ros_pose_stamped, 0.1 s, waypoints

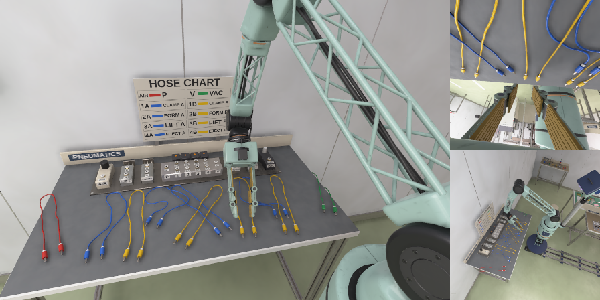R 197 -429 80, 11 75 -65, -99 15 0, 45. Base. Camera 434 107 721, -23 -80 -56, -97 25 5
pose: {position: {x: 0.1968, y: -0.4292, z: 0.0799}, orientation: {x: -0.592, y: 0.688, z: 0.275, w: 0.318}}
gripper: {position: 0.0447}
base: {forward: 0.0000, left: 0.0000, turn_left: 0.000}

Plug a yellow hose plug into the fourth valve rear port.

pose: {position: {x: 0.1968, y: -0.4292, z: 0.0799}, orientation: {x: -0.596, y: 0.684, z: 0.275, w: 0.319}}
gripper: {position: 0.0227}
base: {forward: -0.0001, left: 0.0008, turn_left: 0.000}
